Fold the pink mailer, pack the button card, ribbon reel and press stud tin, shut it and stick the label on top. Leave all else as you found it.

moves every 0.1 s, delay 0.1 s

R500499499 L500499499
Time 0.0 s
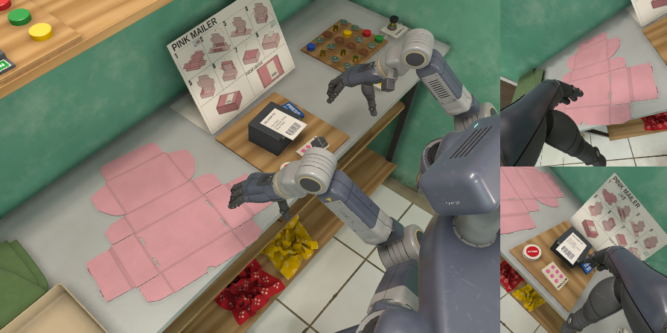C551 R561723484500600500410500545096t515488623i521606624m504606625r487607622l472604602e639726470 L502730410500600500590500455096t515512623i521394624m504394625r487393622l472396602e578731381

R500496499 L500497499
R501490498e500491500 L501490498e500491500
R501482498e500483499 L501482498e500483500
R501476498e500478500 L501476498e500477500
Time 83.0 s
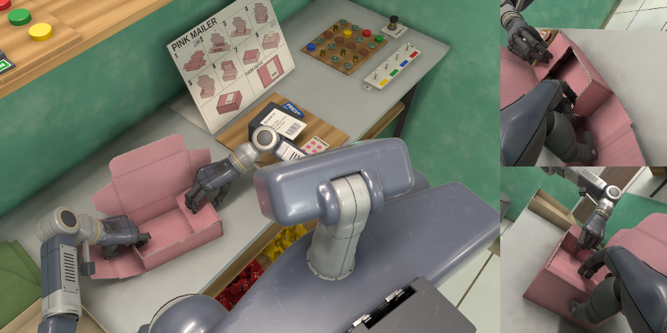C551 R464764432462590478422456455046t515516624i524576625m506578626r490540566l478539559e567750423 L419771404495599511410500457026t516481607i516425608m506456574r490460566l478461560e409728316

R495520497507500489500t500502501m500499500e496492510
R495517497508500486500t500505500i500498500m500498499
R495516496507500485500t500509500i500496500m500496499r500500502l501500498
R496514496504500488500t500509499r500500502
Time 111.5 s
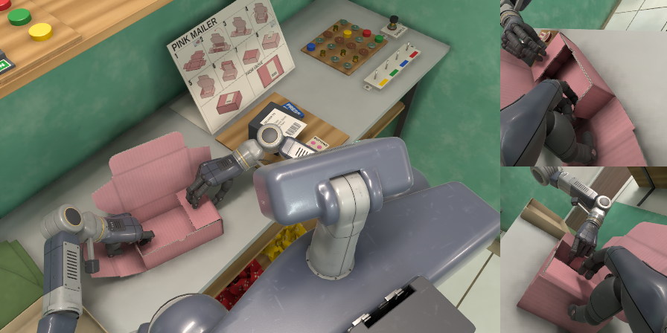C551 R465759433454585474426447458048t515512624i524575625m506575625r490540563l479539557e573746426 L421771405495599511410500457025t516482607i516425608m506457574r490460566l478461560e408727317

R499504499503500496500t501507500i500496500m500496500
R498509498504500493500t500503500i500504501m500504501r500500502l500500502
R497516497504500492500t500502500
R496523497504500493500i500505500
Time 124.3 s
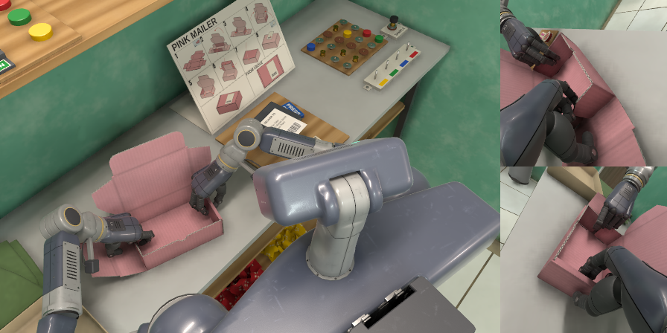C551 R468767434494600497413493451013t515532624i524560625m506561625r490540565l479539559e567731440 L420771405495599511410500457026t516482607i516425608m506457574r490460566l478461560e408727317

R501509500t500503500i500495500m500496500
R501513500t500498500i500495500m500496500
R502517500i500495500m500496500
R502521500i500499500m500496500e501504497 Lm500499502
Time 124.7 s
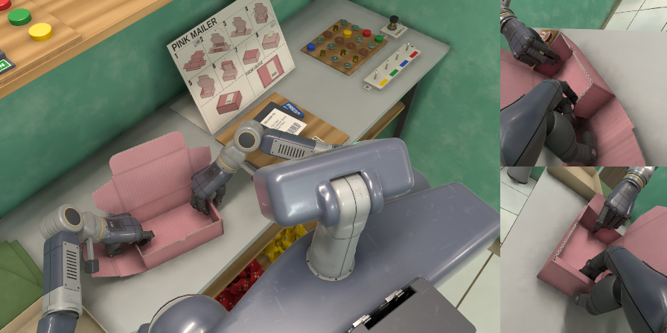C551 R467768434492600498413492451008t515532624i524555626m506556625r490541562l479539559e567732440 L420771405495599511410500457026t516482607i516425608m506457574r490460566l478461560e408727317

R503523501m500495500
R504525501t501513497i498494498m500496498r500499505l500500499
Rt502525492i497488495m499492495r500499504l500500498
Rt504534486i496484493m499489492r500499502l501500497
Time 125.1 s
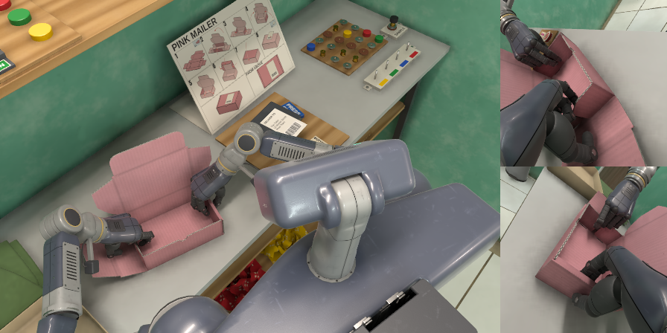C551 R467769434491600500414492450006t515530624i523551625m506551625r490542557l479539559e567732439 L420771405495599511410500457026t516482607i516425608m507456574r490460566l478461560e408727317

R505523501r500500501l501501497
Rr500499500
Rt503531487i500489495m498493496r500499500l501501498
R506524502t502527490i501491496m498495497r500499500l500500498 Lm499500502
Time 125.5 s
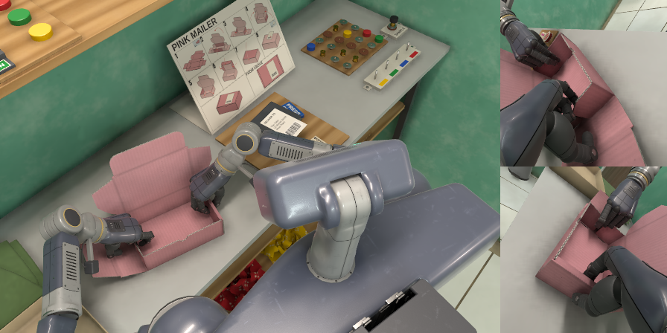C551 R466769434493600500414494450003t515530625i519549624m508549623r490544556l479540556e566731440 L420771405495599511410500457026t516482607i516425608m507456574r490460566l478461560e408727317

R507525502t502525492i501493497m498496498l500500498
R507526502t502523492i500494497m499497498l500500498
Rt502521494i500495498m500498499l500501498
R508527502t501520494i500496498m500498499l500501498
Rt501519494
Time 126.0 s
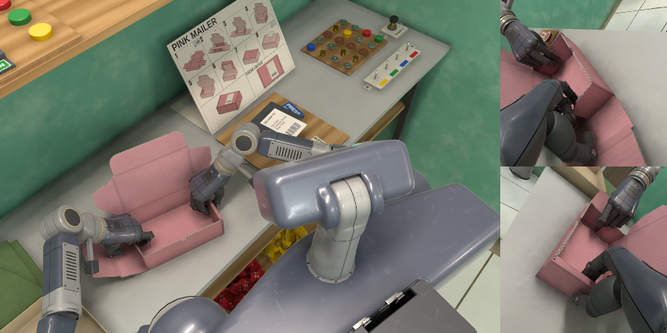C551 R466770434493600501414495449004t516530625i523549624m506549623r490544555l478540553e566731440 L420771405495599511410500457026t516482607i516425608m506456574r490460566l478461560e408727317

Rm500499499l500501499
Rt501519495i499497499l500501499
hold
Lr499500500
Rt501518495
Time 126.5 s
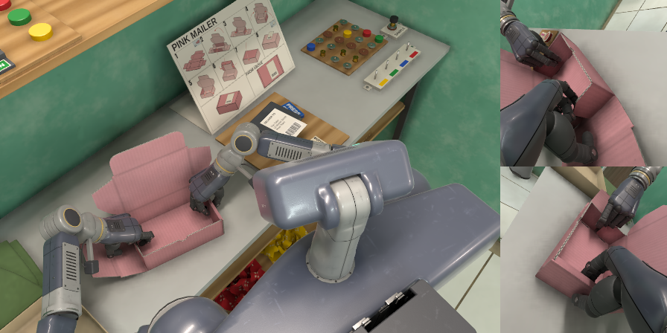C551 R466770434493600501414495449006t515529625i523549624m506550622r490543555l478542551e566731440 L420771405495599511410500457026t516482607i516425608m506456574r490460566l478461560e408727317

Rt500510497i499498499m500499500r500500501 Lm500500501
Rt500501500i500501500m500500501
Rt500499500i500502500m500502500r500500501 Lr500499500
Rt500499500i501504500m500504500 Lm501501501
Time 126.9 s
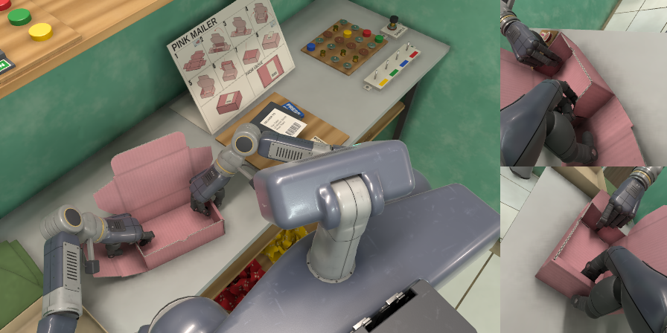C551 R466770434493600501414495449008t515526625i523549624m506550623r490543553l478542551e566731440 L421771405495599511410500457026t516482607i516425608m506456574r489460566l478461560e408727317

R508524504t500499499i501504500m500505500r500500501 Lr501499501
Rt500497499i501511501m500511501r500500503l500500501 Lr501500501
Rt500490499i500518501m500518502r500499509l501499504
Rt500487499i500517501m500519502r500498512l501499503
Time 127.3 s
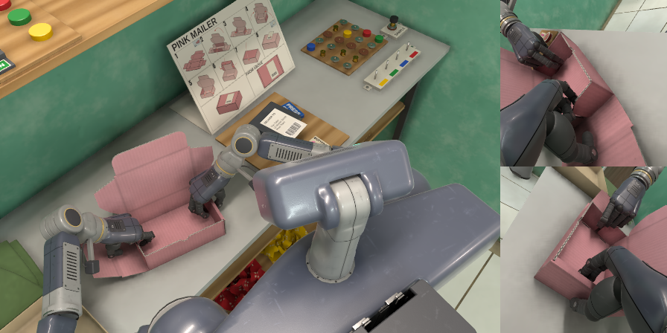C551 R466771434493600501414494449021t515521624i524557624m506558623r490542551l477541551e566731440 L421771405495599511410500457026t516482607i516425608m507456575r490459566l478461560e408727317

Rt500492500i500515501m500514502r500499518l501498505 Lm500502500
Rt500501500r499500521l500500503 Lr500500501
Rt500505500i500505500m500503500r499501522l500500503 Lm499502500
Rr499502522
